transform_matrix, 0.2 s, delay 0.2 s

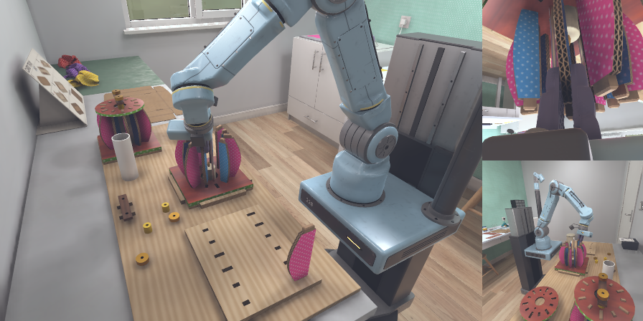R 465 -167 165, -19 -34 -92, 87 -49 0, 7. Base. Camera 677 475 540, -38 -76 -53, -89 45 0
matrix: 0.454 0.870 -0.193 0.465 0.801 -0.493 -0.338 -0.167 -0.389 -0.001 -0.921 0.165; gripper: 0.007
base: 0.000 0.000 0.000

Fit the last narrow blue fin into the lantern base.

matrix: 0.455 0.871 -0.185 0.464 0.801 -0.491 -0.342 -0.166 -0.389 0.007 -0.921 0.153
